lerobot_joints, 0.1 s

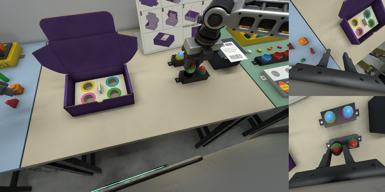R joints 73 66 -86 108 76 -77 47, 430 -311 81, 11 0 -99, -7 -100 0, 35. L joints 92 70 -98 103 104 -68 -20, 447 285 151, 12 -35 -93, -76 -63 14, 40. Torso joints 418. Base. Head -17 57. Camera 107 -21 477, 52 -16 -84, -30 -96 0
{"right_j1.pos": 73.5, "right_j2.pos": 66.2, "right_j3.pos": -85.9, "right_j4.pos": 107.9, "right_j5.pos": 75.6, "right_j6.pos": -77.0, "right_j7.pos": 47.0, "right_grip.pos": 32, "left_j1.pos": 92.4, "left_j2.pos": 70.0, "left_j3.pos": -97.9, "left_j4.pos": 102.6, "left_j5.pos": 104.0, "left_j6.pos": -67.8, "left_j7.pos": -20.2, "left_grip.pos": 36, "t1.pos": 417.9, "forward.pos": 0.0, "left.pos": 0.0, "turn_left.pos": 0.0, "pan.pos": -17.2, "tilt.pos": 57.3}

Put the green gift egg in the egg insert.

{"right_j1.pos": 76.6, "right_j2.pos": 62.7, "right_j3.pos": -83.7, "right_j4.pos": 109.0, "right_j5.pos": 77.6, "right_j6.pos": -82.7, "right_j7.pos": 50.6, "right_grip.pos": 29, "left_j1.pos": 92.4, "left_j2.pos": 70.0, "left_j3.pos": -97.9, "left_j4.pos": 102.5, "left_j5.pos": 104.0, "left_j6.pos": -67.8, "left_j7.pos": -20.2, "left_grip.pos": 36, "t1.pos": 417.9, "forward.pos": 0.0, "left.pos": 0.0, "turn_left.pos": 0.0, "pan.pos": -17.1, "tilt.pos": 57.3}
